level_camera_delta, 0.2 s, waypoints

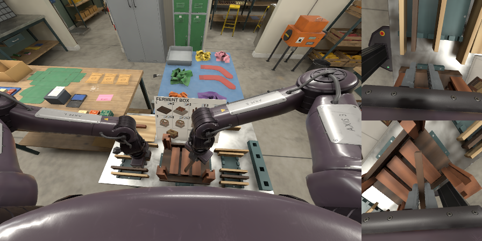R 73 581 184, 0 100 0, 74 0 -67, 11. L -182 629 184, 0 100 0, 8 0 100, 22. Base. Head 0 55. Camera 764, 0 82 57, 100 0 0

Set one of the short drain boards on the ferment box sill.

R444475504500475500489 L440510494500499500500 B500500500 E500500
